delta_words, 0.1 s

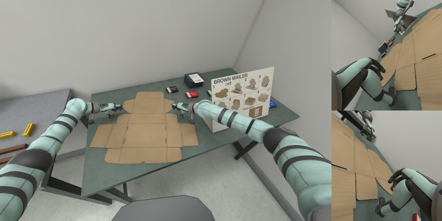R 75 552 486, -26 94 22, -71 -34 62, 28, tips 13 11 90, 13 67 91, 5 37 62. L -288 551 476, 28 94 20, -76 34 -55, 28, tips 13 -11 90, 13 -68 91, 5 -36 62. Base. Head -5 42. Camera 592, 1 74 67, 100 -1 0

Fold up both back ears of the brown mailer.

R down 1 tipaway 0 open 1t500500500i500500500m501500500 L away 1 tipaway 0 open 1t500500500i500500500m500500500 B500500500
